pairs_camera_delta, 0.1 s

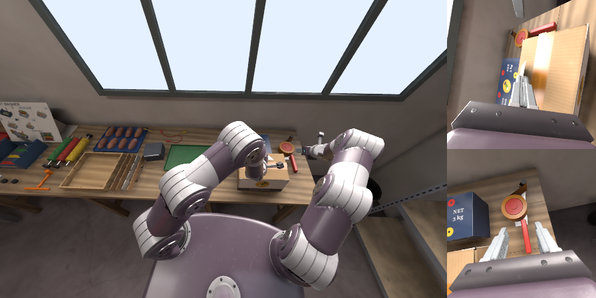R 481 10 895, 4 -2 100, 100 5 -4, 56. L 221 56 792, 43 -16 89, -2 98 19, 0. Base. Head 8 53. Camera 908, 0 -61 -80

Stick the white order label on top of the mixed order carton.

R: position x=+0 y=+0 z=+0 | L: position x=-1 y=+22 z=+6 grip=-1 | base forward=+0 left=+0 turn_left=+0.0
